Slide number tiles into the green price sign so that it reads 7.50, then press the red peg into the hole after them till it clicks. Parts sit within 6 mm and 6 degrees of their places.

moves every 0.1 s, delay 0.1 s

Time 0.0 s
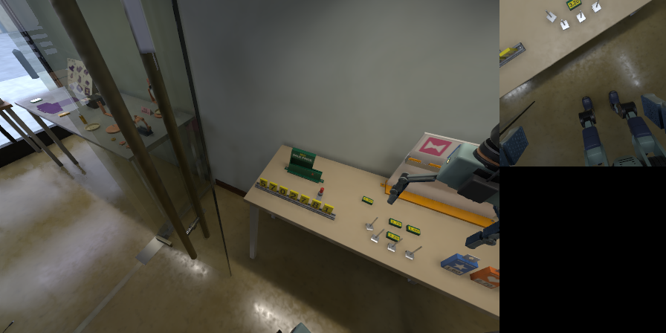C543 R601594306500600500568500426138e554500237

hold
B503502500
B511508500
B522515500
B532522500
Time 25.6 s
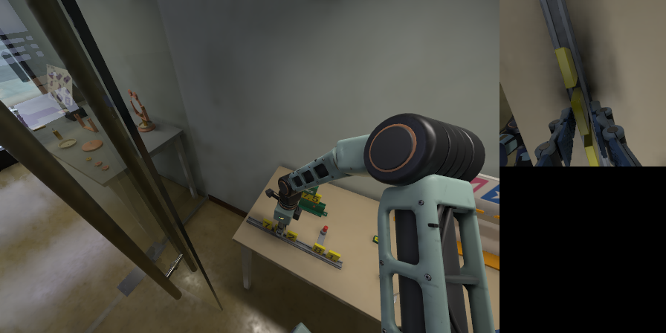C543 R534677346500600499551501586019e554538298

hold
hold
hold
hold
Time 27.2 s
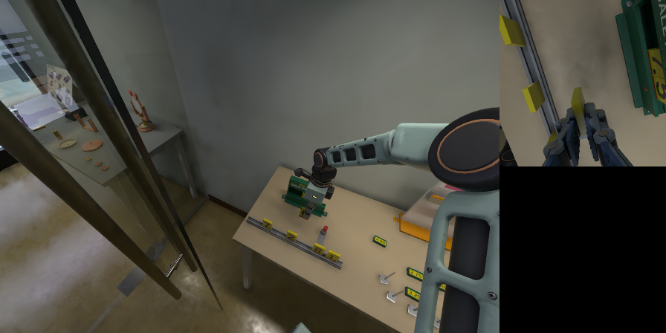C543 R562660355499600499551501586009e569532290

R550506517
R550506517
R547506517
R542507516
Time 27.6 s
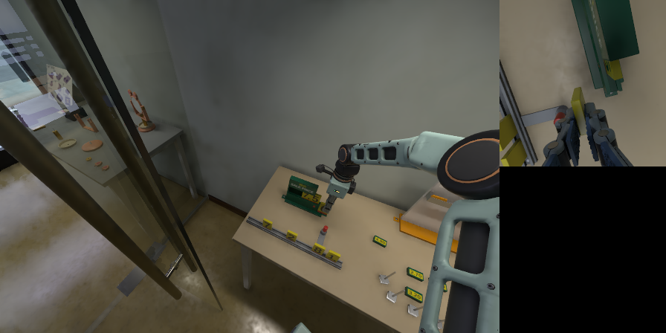C543 R584662362499600499551502586009e580541291

R530509515
R516510512
R505506507
R501502503
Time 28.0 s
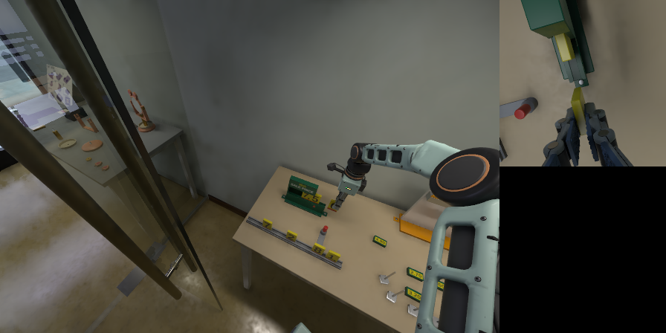C543 R595666368499600499551501586009e585550294

hold
hold
R496499502
R493499504
R489500506
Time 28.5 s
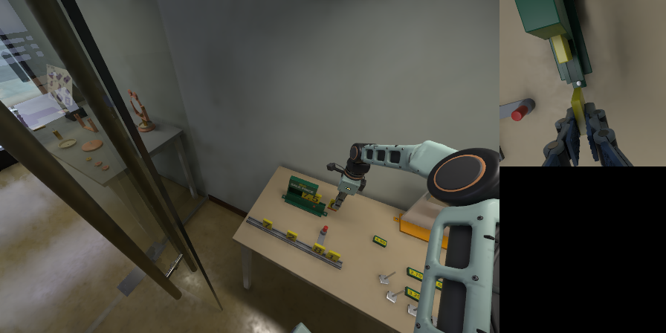C543 R595666369500600499551501586009e584551295

R488501507
R485502508
R484503509
R483502510
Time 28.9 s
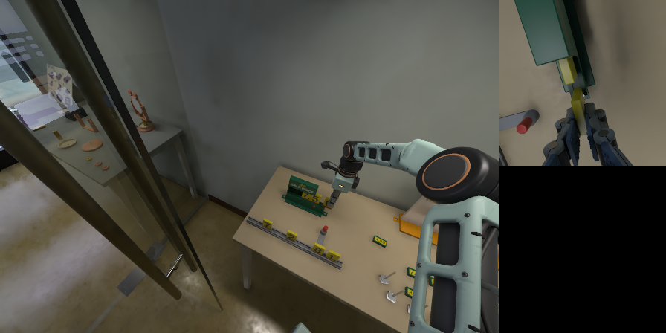C543 R590667372500600499551501586009e582552297

R482501510
R481501510
R482501510
R487501507
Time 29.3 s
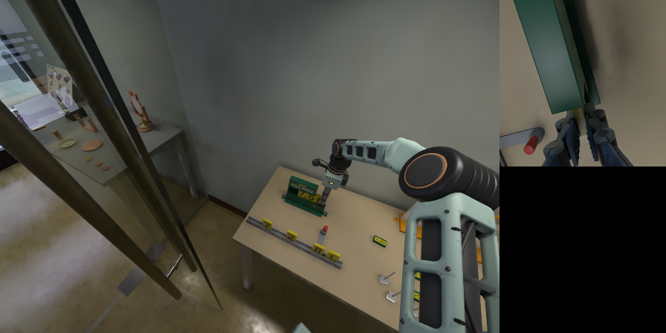C543 R581667377500600499551501586009e576555301

R493500504501500500513
R497500502
hold
hold
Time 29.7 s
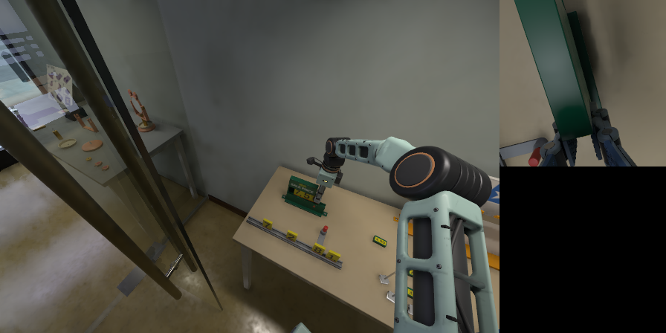C543 R578667378500600500551500586020e575555302

hold
hold
hold
R507502496
R514504492
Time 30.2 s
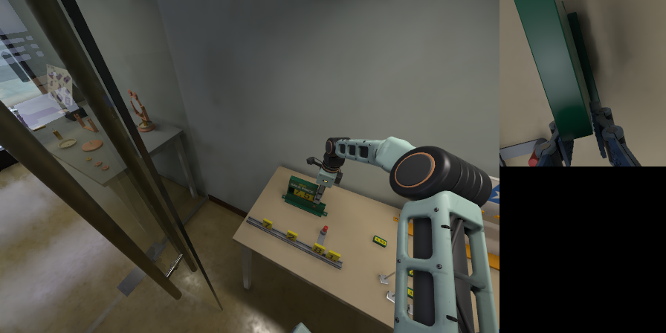C543 R579667378500600500551500586022e575555302

R516506491
R513507493499500500478
R507507496
R503505499500500500500
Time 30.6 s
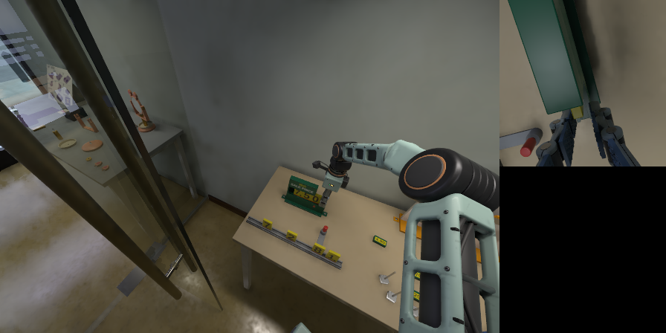C543 R584670375500600499551501586018e578555300

R501503500
R500501500
hold
hold
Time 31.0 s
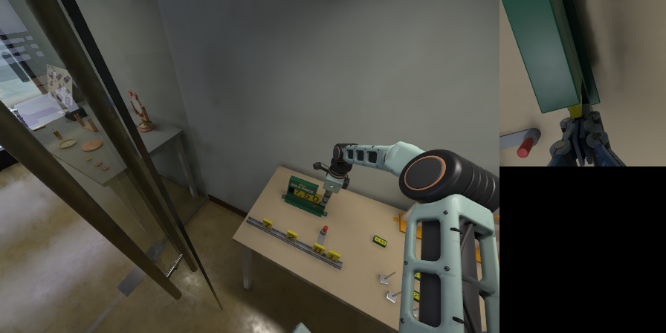C543 R585671375500600499551500586000e579556300

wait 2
R494500503
R488500506
R486500508
R487500507
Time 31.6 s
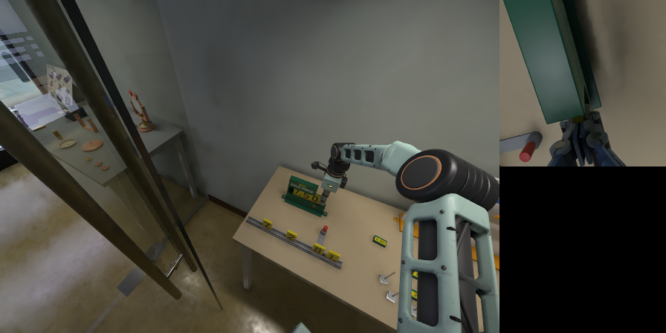C543 R582671376500600499551501586000e577556301

R490501505
R494500504
R497500502
hold
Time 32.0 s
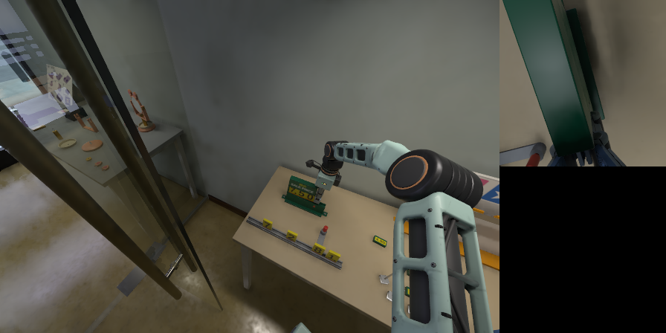C543 R578671378500600499551501586000e575557303

hold
R500499489500500500539
R501499476e510480487
R505498463
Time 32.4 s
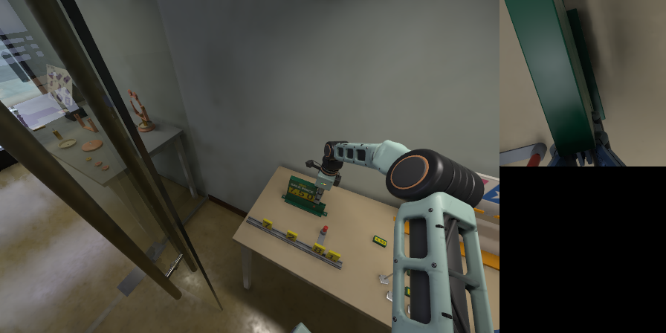C543 R578671375500600499551500586004e577553300

R507498455
R507498452
R506498455
R505498465
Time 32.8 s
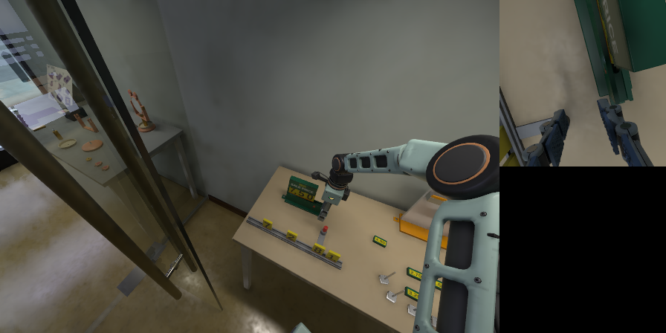C543 R580670359500600500551500586046e580543293

R503499477
R502500489
hold
R500500500
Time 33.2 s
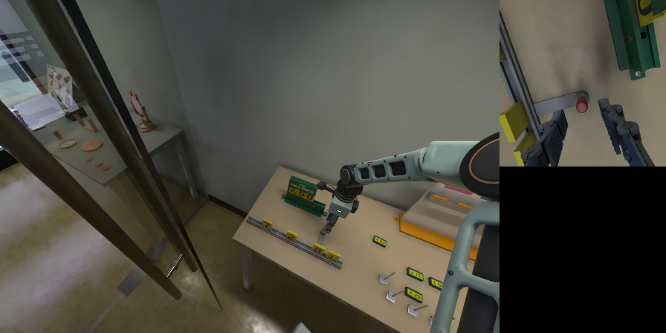C543 R581670347500600500551500586045e581536287

hold
R500501500500500500489
R500508500
R500514500500500500487
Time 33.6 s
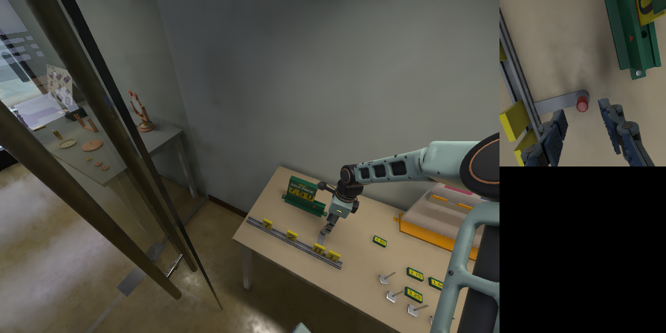C543 R581670347500600500551500586044e581537287

R500516501
R500514500
R500512499
R500509500
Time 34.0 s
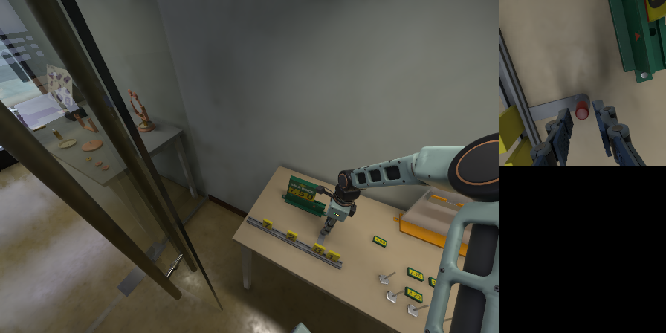C543 R581676347500600499551500586031e582540290

hold
hold
R501500500500500500470
hold
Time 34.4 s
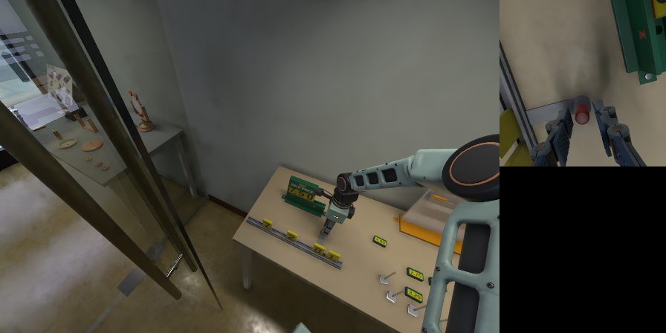C543 R581679347500600500551500586031e582542291

hold
hold
hold
hold
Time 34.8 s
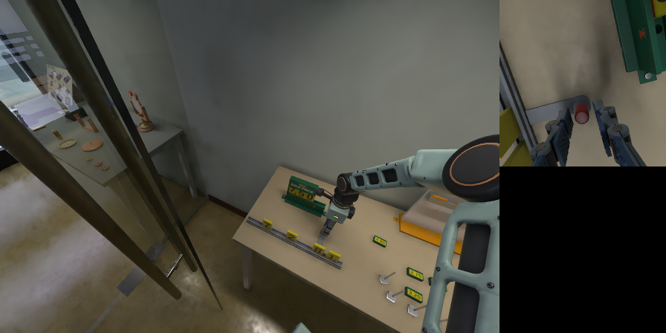C543 R581679347500600499551500586029e582542291

hold
hold
hold
hold
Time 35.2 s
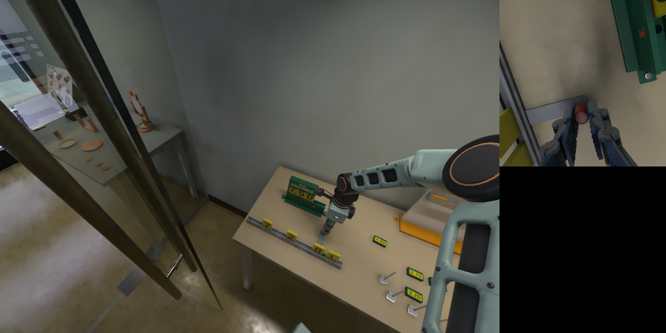C543 R581679347500600499551500586016e582542291

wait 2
R500487500
R500475501
R499469507
R498471517
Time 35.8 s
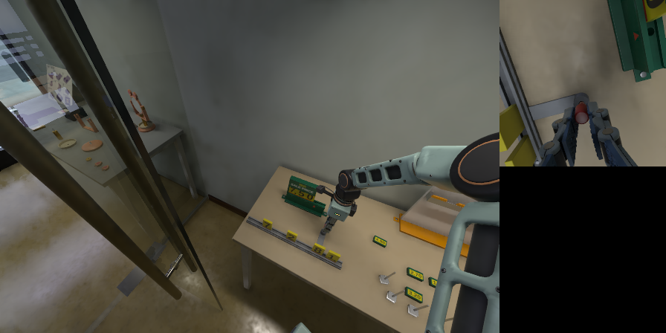C543 R582673348500600500551500586016e582539289

R497478533
R496489544
R495495550
R495497548
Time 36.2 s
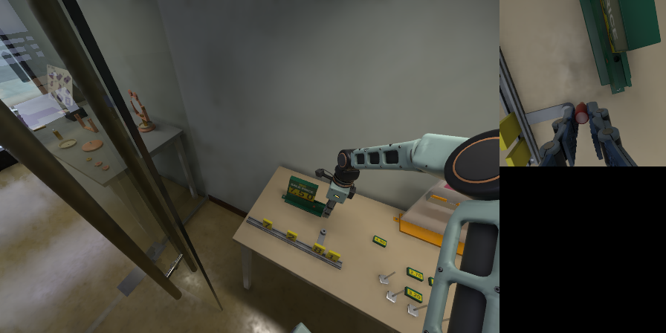C543 R581663361500600499551501586016e580541292

R495500538
R496503525
R499502512
R500500504
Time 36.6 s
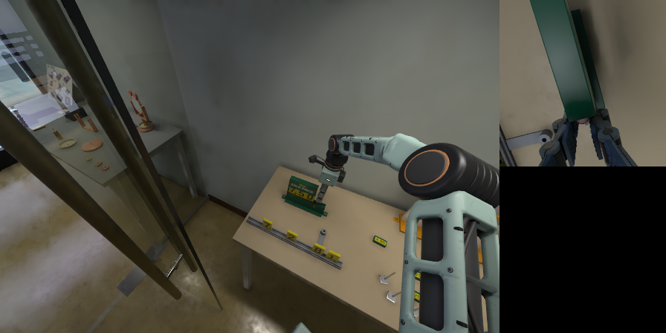C543 R579663377500600499551501586016e576553300

hold
hold
hold
hold
R500505500
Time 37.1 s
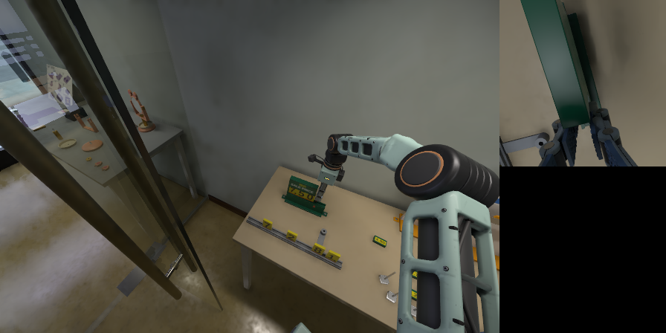C543 R579663378500600499551500586016e576553301

R500510500
R500512500
R500510500
R500510500
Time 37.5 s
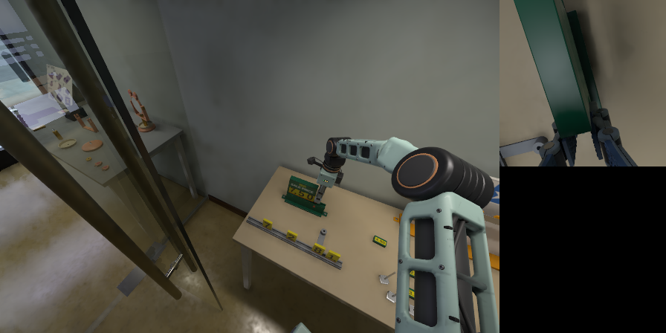C543 R579667378500600499551501586016e576555302

R500512500
R500514500
R500516500
R500517500
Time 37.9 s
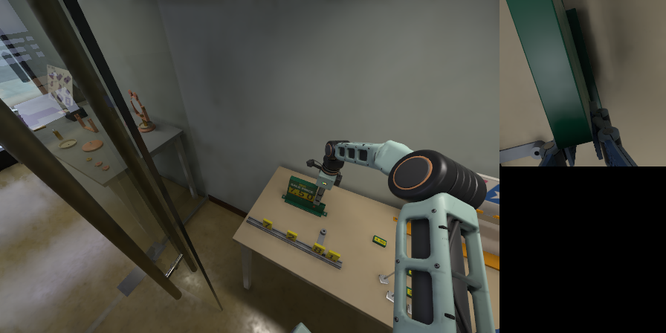C543 R579670379500600500551500586016e576557303

R500519500
R500516500
hold
hold
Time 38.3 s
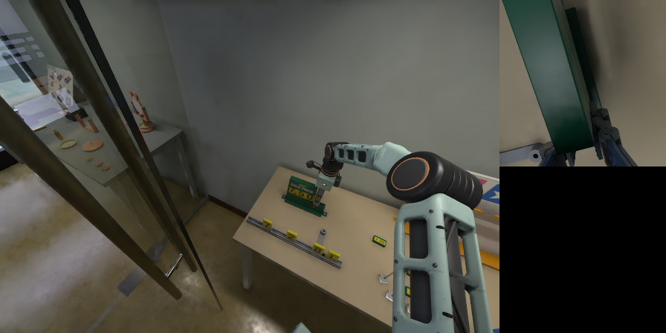C543 R579672379500600500551500586016e576559304

R500510500
R500505500
R500502500
R500499500
R500498500
